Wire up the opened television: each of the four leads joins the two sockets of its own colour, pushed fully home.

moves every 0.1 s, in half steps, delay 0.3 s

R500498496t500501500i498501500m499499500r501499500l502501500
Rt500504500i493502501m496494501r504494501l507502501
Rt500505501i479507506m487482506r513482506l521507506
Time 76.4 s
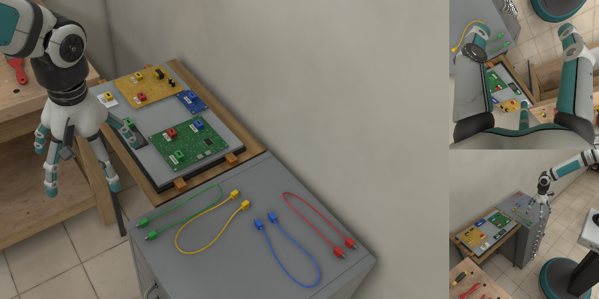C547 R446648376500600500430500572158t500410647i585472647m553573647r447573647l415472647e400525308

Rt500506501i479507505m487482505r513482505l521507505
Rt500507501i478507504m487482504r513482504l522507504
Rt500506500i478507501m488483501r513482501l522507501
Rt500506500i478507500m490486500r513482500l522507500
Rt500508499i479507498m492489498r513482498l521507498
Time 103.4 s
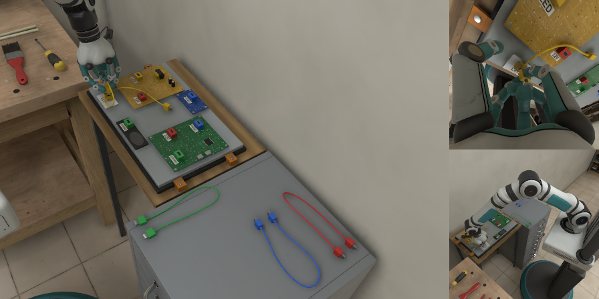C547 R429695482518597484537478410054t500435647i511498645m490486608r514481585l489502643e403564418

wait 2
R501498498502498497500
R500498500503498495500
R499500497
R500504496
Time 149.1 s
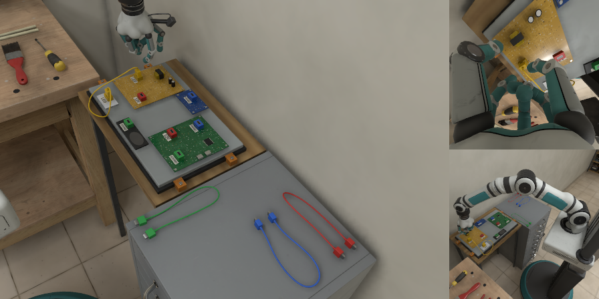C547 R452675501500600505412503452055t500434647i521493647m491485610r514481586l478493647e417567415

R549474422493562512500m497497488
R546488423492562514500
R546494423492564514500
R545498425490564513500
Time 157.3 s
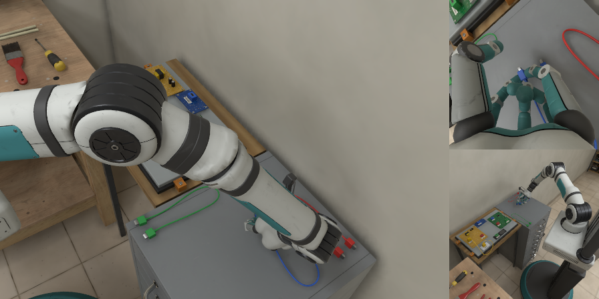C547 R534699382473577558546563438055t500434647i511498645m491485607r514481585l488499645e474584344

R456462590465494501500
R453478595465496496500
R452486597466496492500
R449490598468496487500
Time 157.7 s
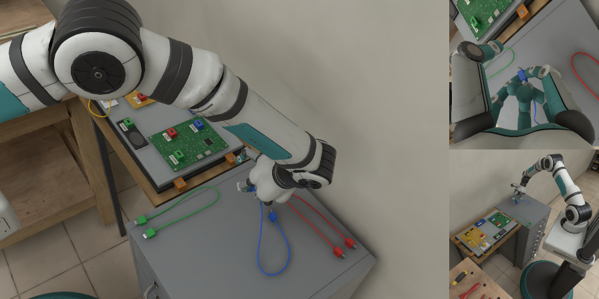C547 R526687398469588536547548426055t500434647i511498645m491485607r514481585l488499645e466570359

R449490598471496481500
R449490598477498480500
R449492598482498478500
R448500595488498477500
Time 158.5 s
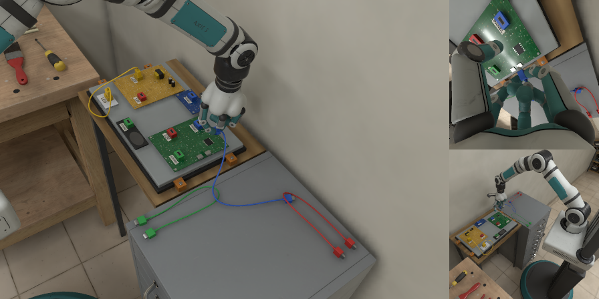C547 R506685439493600501556505417055t500434647i511498645m491485607r514481585l488499645e446560388

R488528516500500496500
R495516504
R498504499
hold
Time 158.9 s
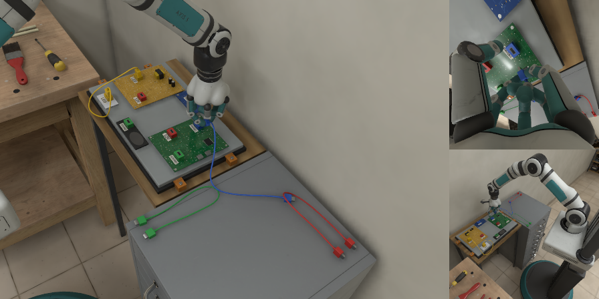C547 R501692448500600500557500418055t500434647i511498645m491485607r514481585l488499645e444563395

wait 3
R500498496
R501498494
hold
hold
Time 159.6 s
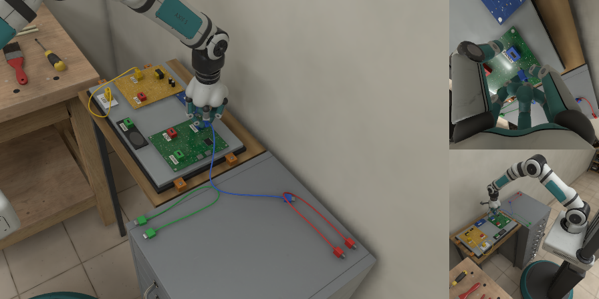C547 R501693448500600500557500418055t500434647i511498645m491485607r514481585l488499645e444564395

hold
R498506499499500495500
R499514502497498489500
R496518502495496485500
R494518506494496483500
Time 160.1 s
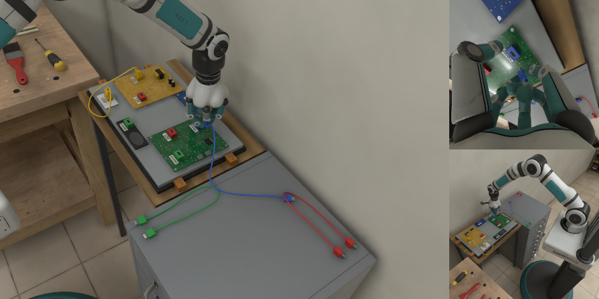C547 R501693448502600500557499418055t500434647i511498645m491485607r514481585l488499645e444564395

R491512508
R490502510
R491494511
R491492511
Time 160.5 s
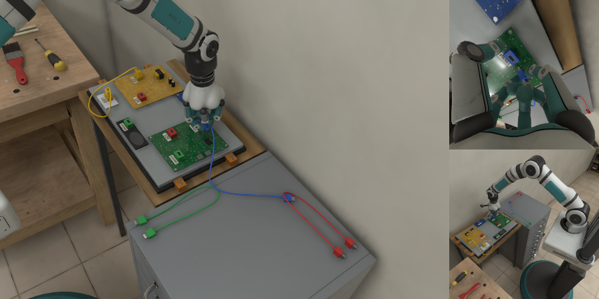C547 R500697450511599496558490419055t500434647i511498645m491485607r514481585l488499645e442565399

R490494513
R491496511
R494498506
R497496501
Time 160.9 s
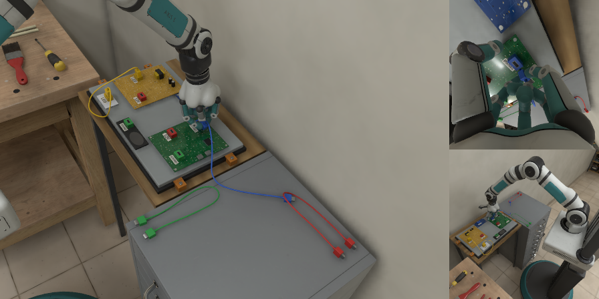C547 R499697452512599496558490419055t500434647i511499645m491485607r514481585l489501645e440565400

R500492496
R501488494
R500484500498502499500
R496484507494506499500
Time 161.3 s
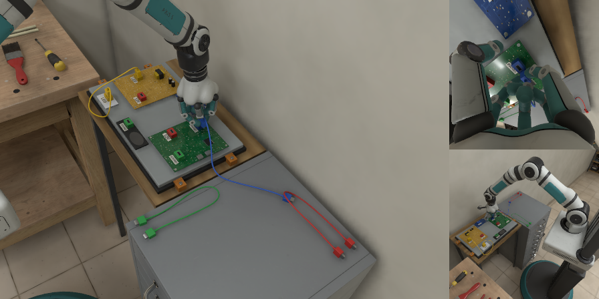C547 R498696454512599496558490419055t500435647i511499645m491485607r514481584l489501644e440565400

R491490516488508500500
R490498517487510499500
R491500516489508499500
R492500509
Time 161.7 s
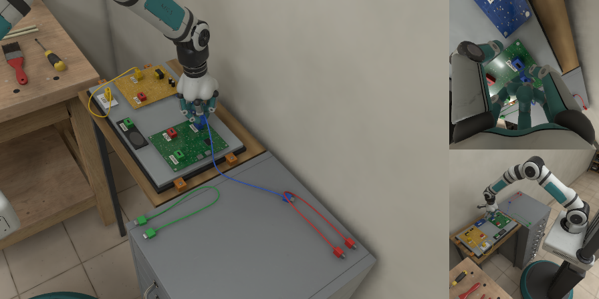C547 R497694455512599493556487418055t500435647i511499645m491485607r514481584l489500645e439566402

R498500503497502501500
R499500497
hold
hold
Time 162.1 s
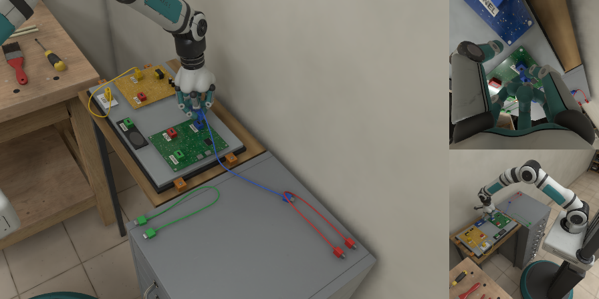C547 R495694458512598485552481417055t500435647i511499645m491485607r514481584l489500645e438569405

hold
hold
R499498497506498501500
R499496497510498503500
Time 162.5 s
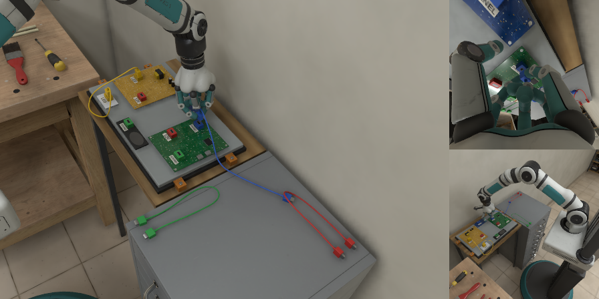C547 R495694458511598485552481416055t500435647i511499645m491485607r514481584l489500645e438569405

R500496496510498506500
R499500495510496506500
R499502493507498504500
R499502493
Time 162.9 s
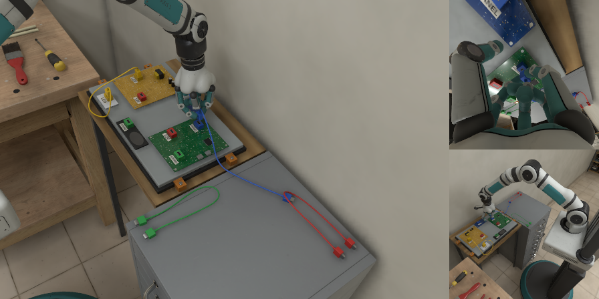C547 R495694458509599490553487416055t500435647i511499645m491485607r514481584l489500645e439567403

R499504493
R499506493
R500506496
R499506497
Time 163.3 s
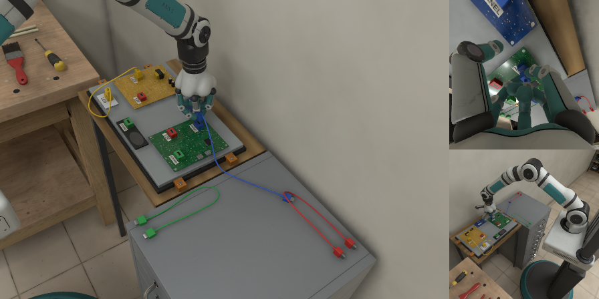C547 R495695457507599493554490416055t500435647i511499645m491485607r514481584l489500645e439567402

R499506497
R499508497
hold
hold
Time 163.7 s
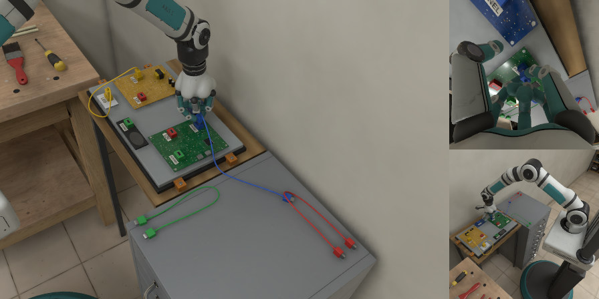C547 R495696457508599493554490416055t500435647i511499645m491485607r514481584l489501644e440567402

hold
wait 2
R500506496507500504500
R499504497512500507500
R499504497516502509500
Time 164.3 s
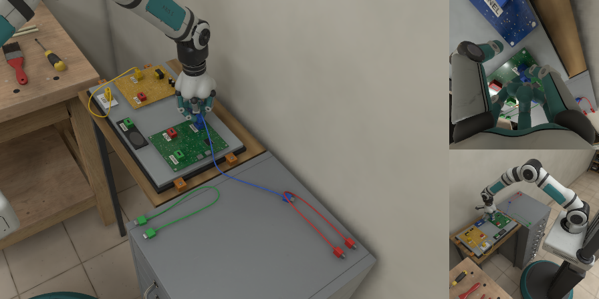C547 R495696457508599493554490416055t500435647i511499645m491485607r514481584l489501644e440568402

R498504496516502509500
R498504496510502506500
hold
R498504499
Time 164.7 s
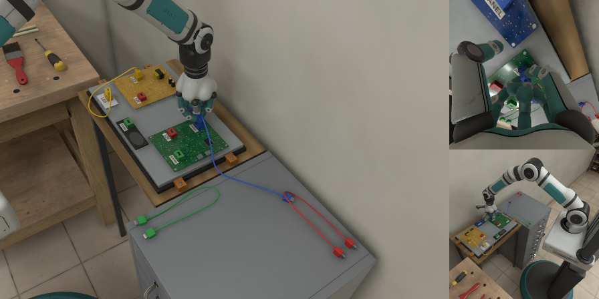C547 R495696458503600502554500416055t500435647i511499645m491485607r514481584l489502644e441566400

hold
hold
Rm499502507
Rm501503509
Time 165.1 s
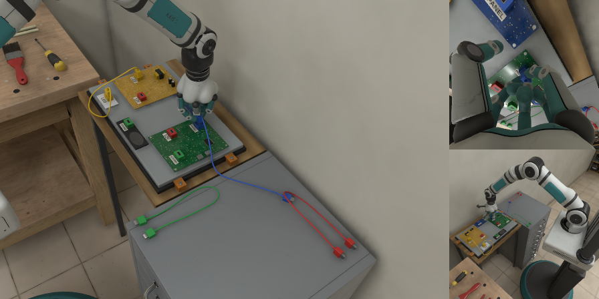C547 R495696458501600505553503415055t500435647i511500645m491485607r514481584l489502644e442566399

Rm501503509
Rm502503508
Rm502503508
Rm502503508
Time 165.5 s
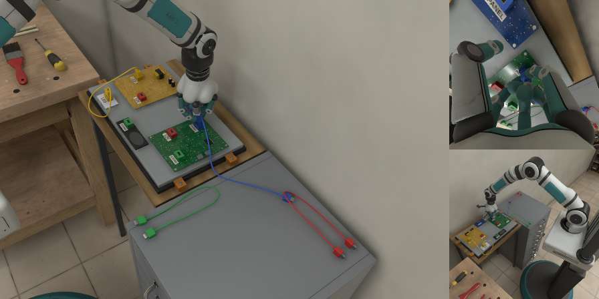C547 R495696458501600505553503415054t500434647i512500645m491487614r514482588l489502644e442566399

Rm502503508
hold
hold
R498508496
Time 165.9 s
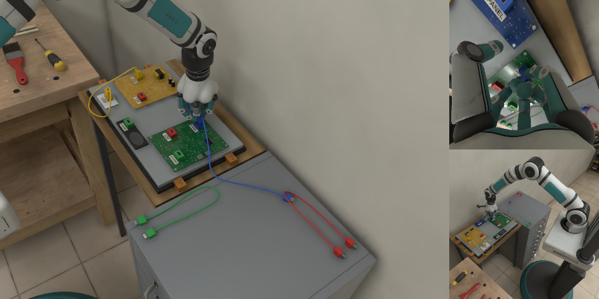C547 R495696458501600505553503415052t500434647i512500645m491488620r513482591l489503643e442566399

R496512495
R496516495
R496518495
R496520495
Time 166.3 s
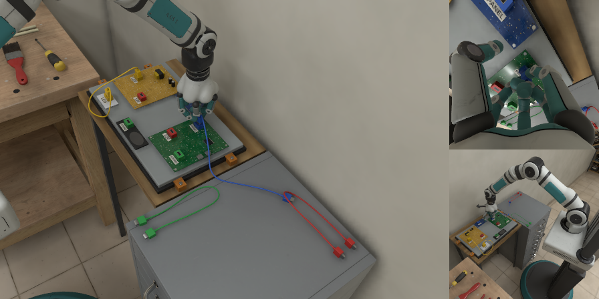C547 R495696458501600505553503415052t500434647i512500645m491488622r513483592l490503643e442566399

R496520495
R496522495
R496524495
R499526495m503505508
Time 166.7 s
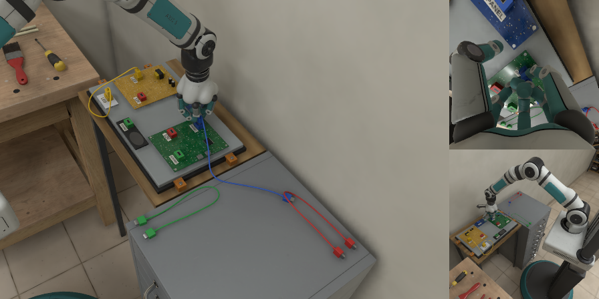C547 R495697458502600505553503415052t500434647i512500645m491488622r513483592l490503643e442566400

R499526495
hold
Rm504505507
Rm508508512
